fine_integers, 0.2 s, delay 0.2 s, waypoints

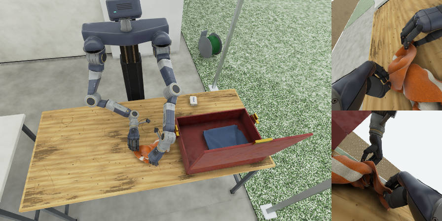R 564 -36 36, 70 -6 -71, 71 -6 70, 0, tips 17 46 120, 22 60 124, 4 60 123, -13 60 122, -28 62 109. L 661 77 53, -6 16 -99, -37 91 17, 2, tips 16 -43 121, 21 -60 125, 4 -59 125, -12 -55 122, -27 -57 110. Base. Camera 1184 10 1262, -59 13 -80, 18 98 3
56437,-3588,3613,18236,16807,6948,0,1686,4572,11977,2152,5979,12399,373,6020,12303,-1264,5988,12158,-2751,6204,10897,66082,7734,5269,5945,-30465,-2655,220,1599,-4266,12142,2084,-6038,12529,415,-5934,12472,-1223,-5550,12181,-2717,-5749,10955,0,0,0

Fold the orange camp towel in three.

56395,-3560,3740,18262,16808,6921,0,2076,7333,10337,1961,3825,11561,440,4996,12040,-1264,5688,12159,-2754,5901,10897,66078,7729,5258,5944,-30460,-2660,0,2045,-7492,10235,1989,-3655,11481,453,-4796,12012,-1223,-5411,12179,-2717,-5579,10955,-3,-66,-2
